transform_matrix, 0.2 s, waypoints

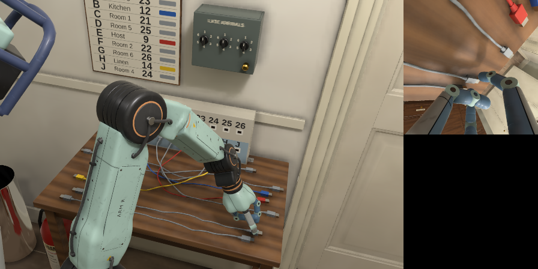R 330 -299 28, 0 -44 -90, 1 -90 44, 34, tips 0 25 111, 21 13 146, -21 12 146. Base. Camera -409 -289 843, 80 17 -57, 24 -97 6
matrix: 1.000 0.006 0.002 0.330 0.006 -0.896 -0.445 -0.299 -0.001 0.445 -0.896 0.028; gripper: 0.034; thumb: 0.000 0.025 0.111; index: 0.021 0.013 0.146; middle: -0.021 0.012 0.146
base: 0.000 0.000 0.000

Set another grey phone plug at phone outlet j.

matrix: 1.000 0.004 0.004 0.330 0.006 -0.895 -0.445 -0.298 0.002 0.445 -0.895 0.012
